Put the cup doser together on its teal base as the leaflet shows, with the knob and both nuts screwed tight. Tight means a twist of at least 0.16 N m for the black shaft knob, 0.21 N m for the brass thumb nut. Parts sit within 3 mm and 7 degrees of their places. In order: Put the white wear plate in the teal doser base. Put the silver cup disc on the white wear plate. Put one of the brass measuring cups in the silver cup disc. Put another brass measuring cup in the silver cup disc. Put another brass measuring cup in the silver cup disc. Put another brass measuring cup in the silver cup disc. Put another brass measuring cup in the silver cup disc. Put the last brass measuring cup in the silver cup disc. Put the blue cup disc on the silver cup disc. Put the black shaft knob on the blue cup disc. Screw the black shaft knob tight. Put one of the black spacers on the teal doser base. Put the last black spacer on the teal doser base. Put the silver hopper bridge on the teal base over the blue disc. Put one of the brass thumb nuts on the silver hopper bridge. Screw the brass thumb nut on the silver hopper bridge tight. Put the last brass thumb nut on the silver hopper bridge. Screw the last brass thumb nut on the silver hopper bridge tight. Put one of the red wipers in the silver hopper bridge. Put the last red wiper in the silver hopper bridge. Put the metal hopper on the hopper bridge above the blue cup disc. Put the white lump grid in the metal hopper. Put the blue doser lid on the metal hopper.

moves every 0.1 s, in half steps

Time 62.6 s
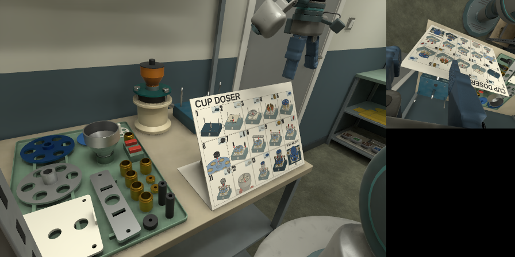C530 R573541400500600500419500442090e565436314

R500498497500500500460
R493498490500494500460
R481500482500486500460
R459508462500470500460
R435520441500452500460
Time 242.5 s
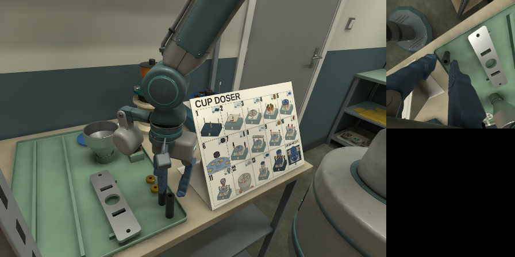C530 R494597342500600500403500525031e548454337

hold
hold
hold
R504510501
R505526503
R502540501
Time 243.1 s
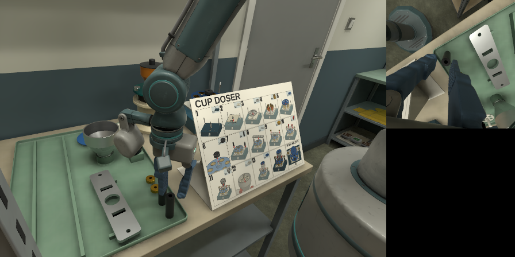C530 R494601342500600500403500525031e544457337

R502544500
R502536500
R504524499
R504510499
hold
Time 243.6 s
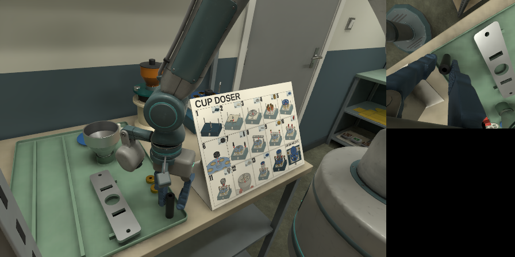C530 R494608342500600500403500525031e541461338

hold
R502496500500500500469
hold
hold
hold
hold
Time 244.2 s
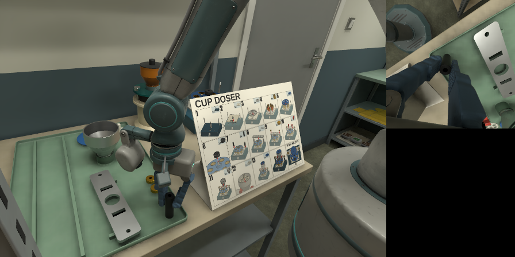C530 R494608342500600500403500525020e541461338

hold
R502496500
R502484500
R502468500
R502452500
R502446500
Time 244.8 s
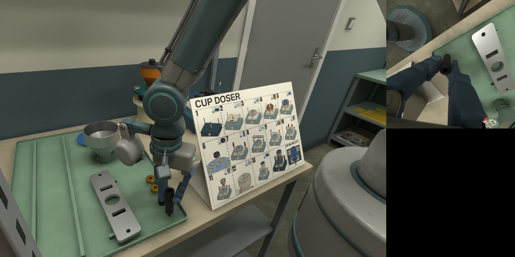C530 R494603342500600500403500525020e544457337

R502452500
R504468499
R502484500
hold
hold
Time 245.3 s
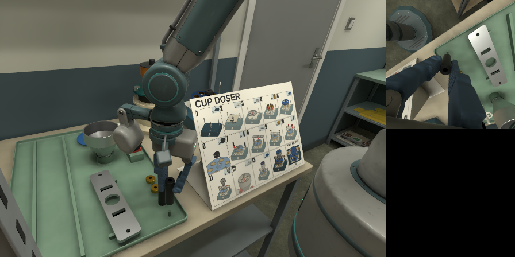C530 R494596342500600500403500525020e548453337

hold
R504480499500498500500
R504458499500496500500
R502424500500492500500
R502396501500488500500
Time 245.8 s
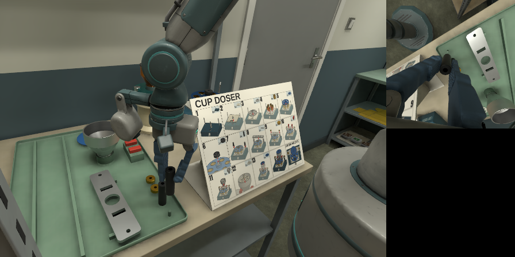C530 R494585342500600500402500521020e554449337

R502378502500486500500
R503372504500484500500
R499374518500484500500
R497382541500482498500
R494410577500480498500
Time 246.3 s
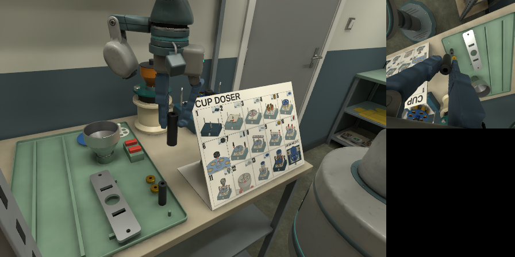C530 R494553348500600499400500505020e572438337

R491442605500480498500
R490476622500482500500
R491496628502484500500
R497506630502486500500
R501510630502486500500
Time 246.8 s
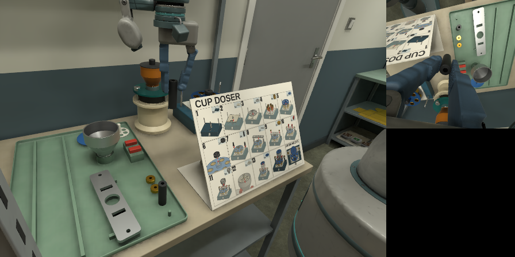C530 R491550384500600498401500488020e569441351

R506510631502486500500
R511510630502484500500
R518510628502484500500
R524510628502486500500
R531510627502486500500
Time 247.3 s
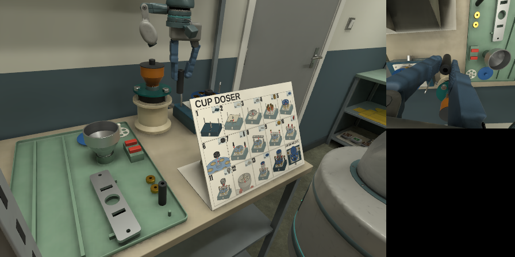C530 R496553418501600498403500475020e565449367

R536512628502486500500
R537512626502484501500
R539510624502484501500
R544510622502486501500
R550510620502486501500
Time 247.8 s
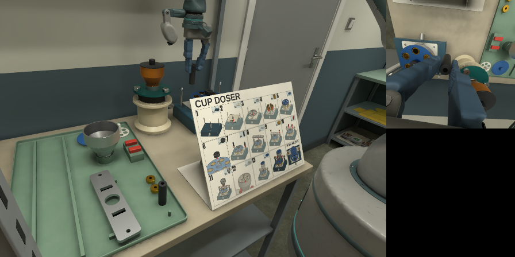C530 R505556447500600498407500463020e566456381

R555510618502486501500
R558508615502486501500
R564508612502484501500
R569510609503484499500
R576510605503486499500
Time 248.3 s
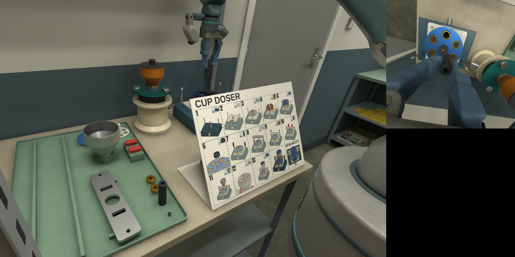C530 R521559478500600499413500450020e570468399

R576508602502486501500
R574508598502486501500
R571512590501486498500
R552524566501488498500
R531536539503492500500
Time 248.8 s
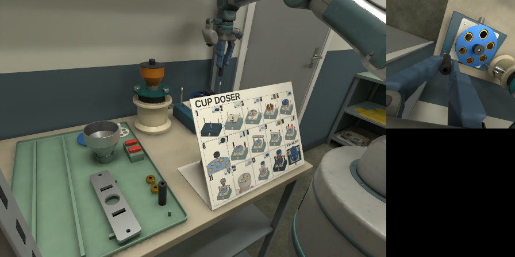C530 R538563500500600498420499440020e577485414

R512536514503496500500
R504524501
R501512496
hold
hold
hold
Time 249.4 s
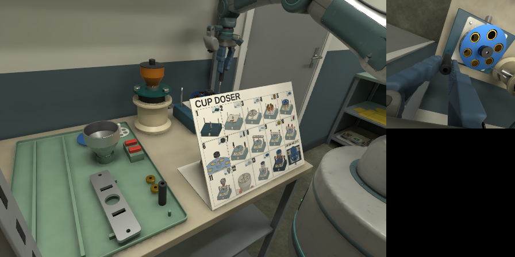C530 R539569502500600499421500439020e577488416

hold
hold
R498498493
hold
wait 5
R501502496
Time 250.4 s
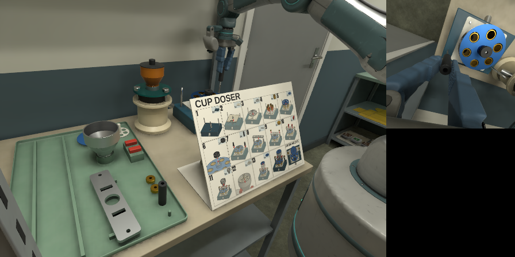C530 R539569501500600499421500439020e577488416

R501508496
R502512497502498501500
R501510498
R501504496
hold
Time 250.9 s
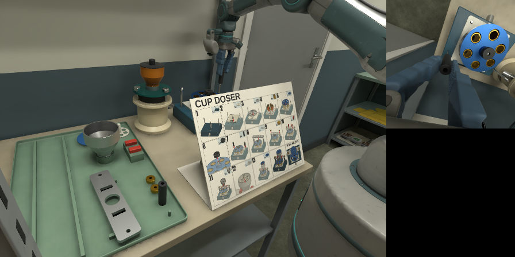C530 R539572501500600500421500438020e577488416

hold
hold
R501510498
R501526498
R500542497
R501550496
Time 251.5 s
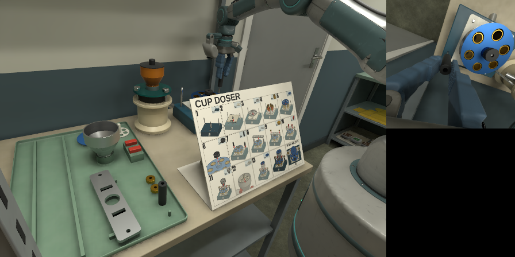C530 R539579501500600500421500438020e577491417

R501554496
R501554496
R500550497
R500540497
R501526496
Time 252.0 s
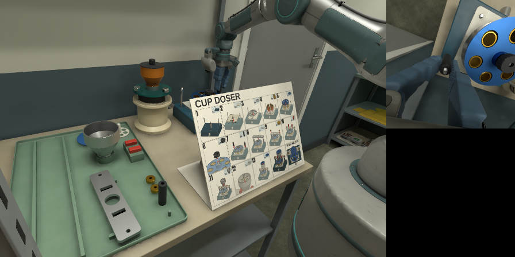C530 R539591501500600500421500438020e576496419

R500512497
R500504497
hold
hold
R501498496500500500515
R501496496500500500508
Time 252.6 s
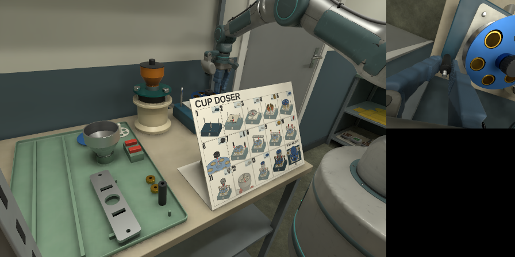C530 R539593501500600500421500438020e576496419

hold
hold
hold
hold
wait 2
R500482497
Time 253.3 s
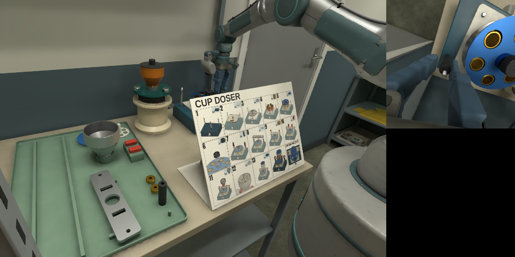C530 R539593501500600500421500438028e576496419

R500462497
R500434497
R497418490500500500505
R483422464500496500500
R466438430500492500500
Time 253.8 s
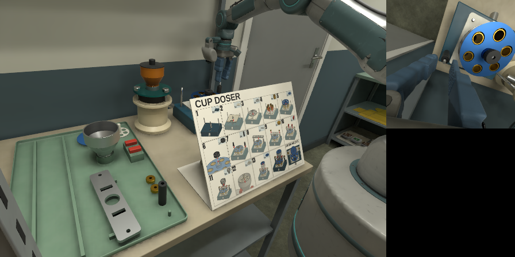C530 R538578499499600500422500438033e576487415

R449454403498490499500
R443466390498490499500
R442474387500492500500
R446472387500492500500
R448472385499492499503
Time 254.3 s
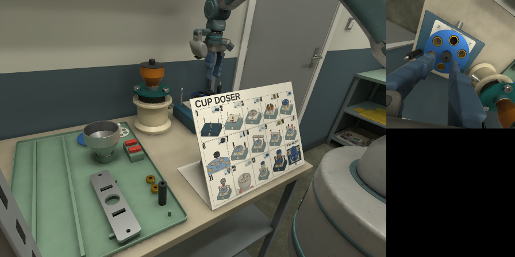C530 R522568468500600501428501431033e570463394

R450472384497494500500
R452472383499496501495
R456472383499496501500
R459472382
R460472382497498500505
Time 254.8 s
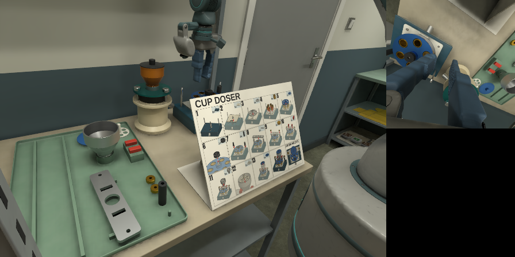C530 R509561438500600501430500428031e569451376

R462472381
R463472381
R466472380
R466472380
R470474379
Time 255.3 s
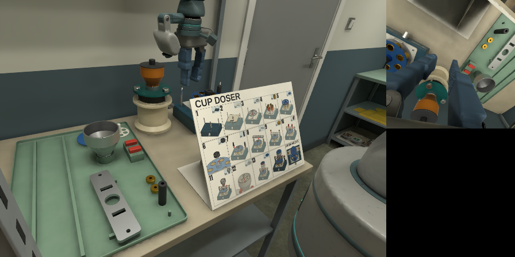C530 R500555409500600500431500428031e569444362

R473474379
R476472379
R477472378
R480472378
R481476377
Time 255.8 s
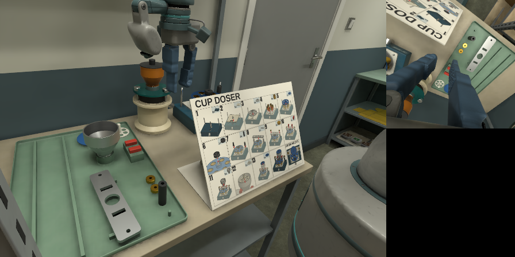C530 R493549377500600500431500428031e572439347

R484490377
R485514381
R489554405
R491590433
R496614465
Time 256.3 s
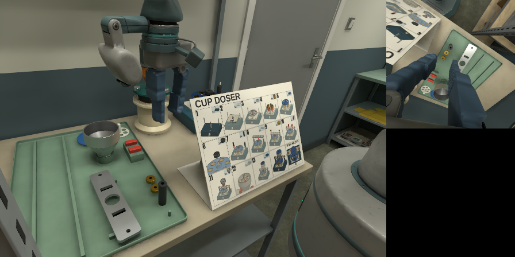C530 R489558350500600500431500428031e567440338

R500622486
R501622499
R503614500
R503596500
R503576500501500501500
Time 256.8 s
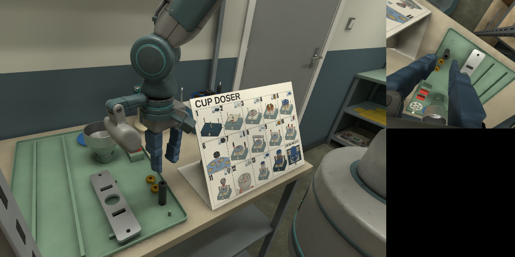C530 R489589348501600499431500428031e550452340

R503550500
R503530500
hold
R501502501
hold
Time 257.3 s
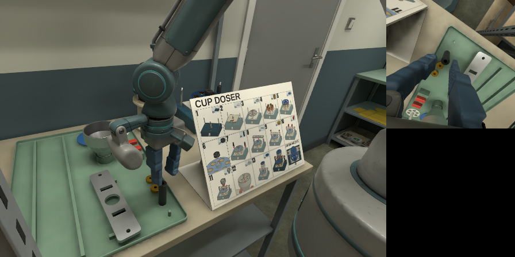C530 R489597348500600500431500428031e545456340

hold
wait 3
R504496502
R506496503
hold
hold
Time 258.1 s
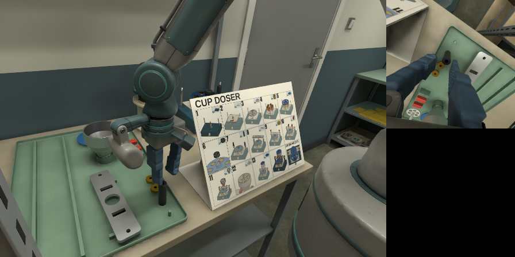C530 R489597349500600500431500428031e546456341

hold
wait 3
R503510497
R502524496
R503540497500502500500
R501544499
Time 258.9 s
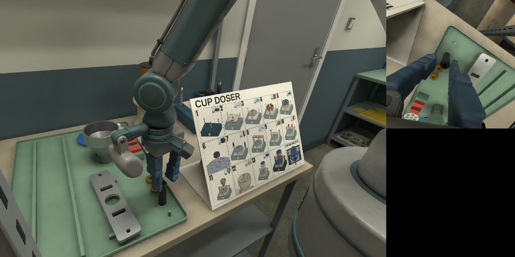C530 R489605349501600500430500429031e541461341

R503536500
R503522500
hold
R503500500
hold
R503498500500500500469
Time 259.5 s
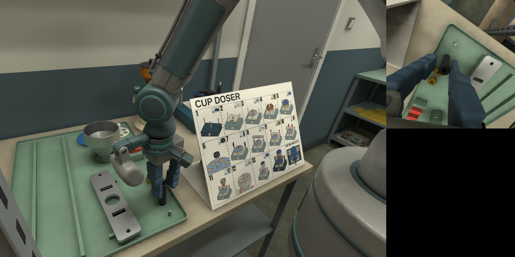C530 R489608349500600500430500429031e539463341

hold
hold
hold
hold
hold
R501490499
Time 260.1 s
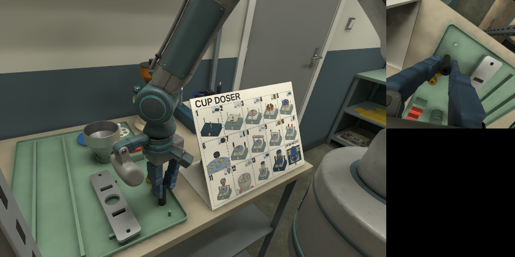C530 R489608349500600500430500429021e539463341

R501476499
R501458499
R501446499
R503448500
R503460500
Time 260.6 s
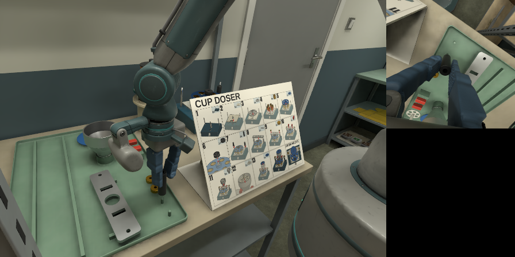C530 R489597349500600500430500429021e545457341

R503476500
hold
hold
hold
R503480500500492500500
R503460500500482500500
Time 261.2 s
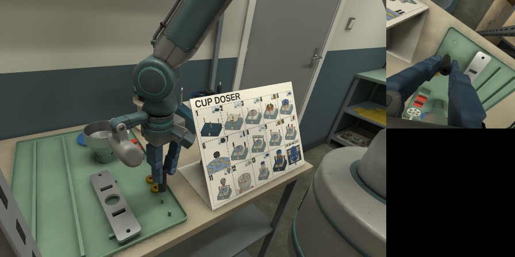C530 R489595349501600500432500427021e547455340

R503428500500466500500
R501404502500450500500
R503392510500438500500
R505396527500432500500
R507416556499430498500
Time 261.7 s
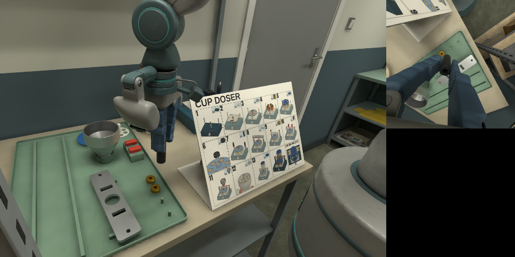C530 R489569353499600500478500402021e563443341

R509438581499430498500
R510460604500432498500
R511474616500438500500
R512480622502446500500
R510482623502456500500
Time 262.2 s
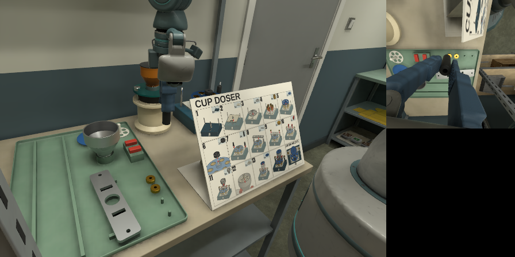C530 R491560382500600499534499406021e565444353

R512482621503468499500
R511482623503478499500
R512482622
R512482623502496501500
R511482621
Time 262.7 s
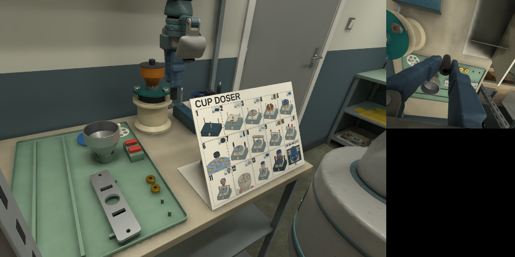C530 R494556414500600499547499412021e564450368

R511480621
R512480622
R512482622
R512482622
R511482621
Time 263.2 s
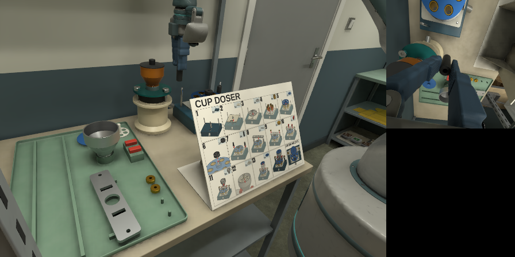C530 R496552444500600499547499412021e562459381

R511482621
R511490617
R509526593
R507562563
R503576529
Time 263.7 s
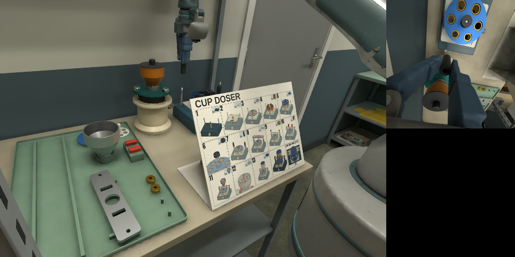C530 R498556471500600499547499412021e559478398

R502568505
R501548494
R500528496
R501510498
hold
